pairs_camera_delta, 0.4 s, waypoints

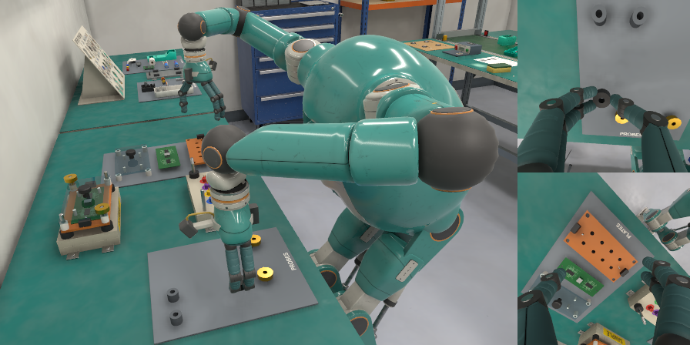R -167 -179 1235, 5 88 47, 87 20 -46, 110, tips 0 -64 146, 12 63 147, -12 63 147. L -36 176 720, 5 90 44, -27 -41 87, 17, tips 0 17 145, 12 -17 146, -12 -18 147. Base. Camera 1347, -5 -88 -46

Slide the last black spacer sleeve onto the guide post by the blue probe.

R: position x=+0 y=+0 z=+0 grip=+1 thumb thumb_x=+0 thumb_y=+0 thumb_z=+0 index index_x=+0 index_y=+0 index_z=+0 middle middle_x=+0 middle_y=+0 middle_z=+0 | L: position x=-26 y=-84 z=+27 rotation rx=+0.0 ry=+0.1 rz=-0.1 grip=-15 thumb thumb_x=+0 thumb_y=-6 thumb_z=-2 index index_x=+0 index_y=+4 index_z=-1 middle middle_x=+0 middle_y=+6 middle_z=-2 | base forward=+0 left=+0 turn_left=+0.0
